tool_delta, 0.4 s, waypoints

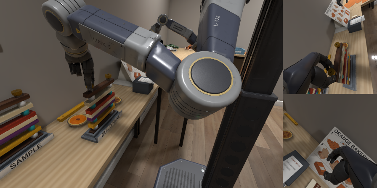R 19 189 1015, -1 100 -9, -99 0 10, 32, tips 15 24 124, 24 71 125, 6 71 125, -10 40 66, -22 39 59. L -174 194 457, 0 100 1, 29 1 -96, 19, tips 16 -30 124, 24 -64 125, 6 -63 125, -11 -43 56, -22 -42 51. Base. Camera 412, 1 44 90, 100 -2 0

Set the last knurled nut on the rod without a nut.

R590524499502498469502t500498500i500501500m500500500r500500501l501500500 L500500500500500500514t501509500i500492500m500490500r500501502l500501501 B500500500
